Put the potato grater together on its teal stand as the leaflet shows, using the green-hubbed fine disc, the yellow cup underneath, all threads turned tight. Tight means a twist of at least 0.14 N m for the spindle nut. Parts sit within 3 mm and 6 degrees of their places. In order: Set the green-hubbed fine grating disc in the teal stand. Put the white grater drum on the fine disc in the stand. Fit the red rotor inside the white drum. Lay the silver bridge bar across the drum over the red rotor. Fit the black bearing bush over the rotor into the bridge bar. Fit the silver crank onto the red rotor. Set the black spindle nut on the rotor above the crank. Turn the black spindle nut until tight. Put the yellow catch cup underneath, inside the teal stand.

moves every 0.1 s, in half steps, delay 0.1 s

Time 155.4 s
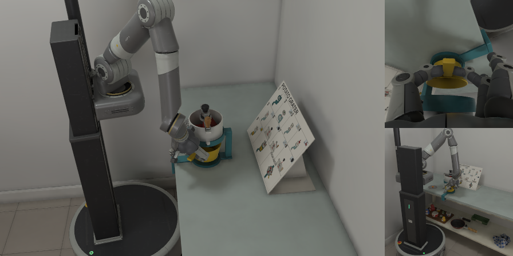C536 R494781592526589537417500556015t500478657i530595676m500516659r470595676e468625592

R500510498
R498506498
hold
R500500500
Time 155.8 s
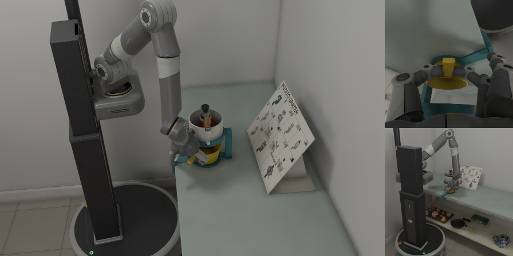C536 R494783592526589537418500557015t500478657i530595676m500516659r470595676e469626591

R500500500
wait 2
Rt500510495m500481489
Rt500501500m500497500
Rt500499500m500501500
Rt500498500m500502500
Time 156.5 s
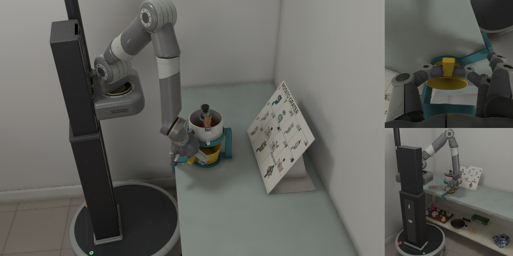C536 R494783592526589537418500557017t500477658i530595676m500517660r470595676e469626591

Rt500497499m500503499
Rt500493501i500507497m500508500r500507497
Rt500489500i500516491m500513500r500518490
Rt500493500i500519489m500510500r500520488
